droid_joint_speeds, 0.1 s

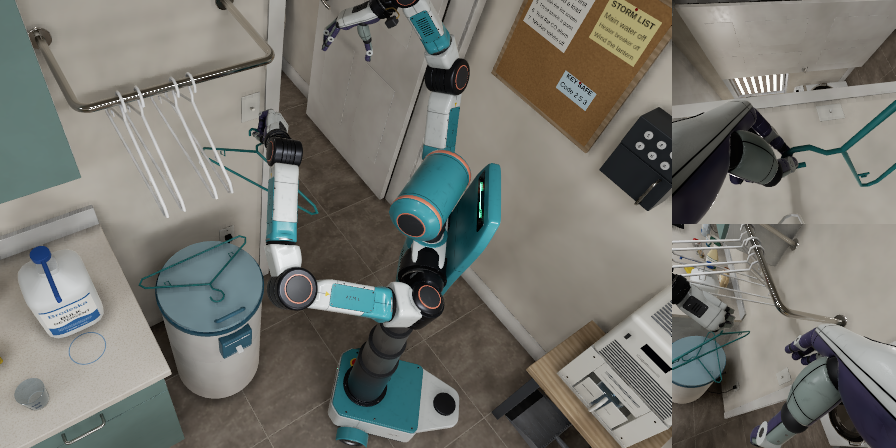R joints -6 147 57 59 124 -105 20, 362 -269 1659, 0 0 -100, 100 0 0, 93, tips 15 -10 122, 21 103 119, 4 105 123, -13 105 119, -28 101 98. L joints 106 21 -65 90 89 -53 -44, 548 -122 1450, 76 -30 -58, 27 95 -15, 0, tips 16 -42 123, 17 -54 121, 6 -35 82, -9 -30 75, -17 -31 66. Torso joints 503. Camera 265 890 2439, 1 -61 -79, -97 -20 14

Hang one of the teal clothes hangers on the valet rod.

[0.00, 0.01, 0.00, 0.00, 0.00, 0.00, 0.00, 0.00, 0.000, 0.000, 0.000, 0.000, 0.000, 0.000, 0.000, 0.000, 0.000, 0.000, 0.000, 0.000, 0.000, 0.000, 0.000, 0.09, 0.03, 0.43, -0.20, 0.50, -0.20, -0.82, 0.99, 0.000, 0.000, 0.000, 0.000, 0.000, 0.000, 0.000, 0.000, 0.000, 0.000, 0.000, 0.000, 0.000, 0.000, 0.000, 0.000]
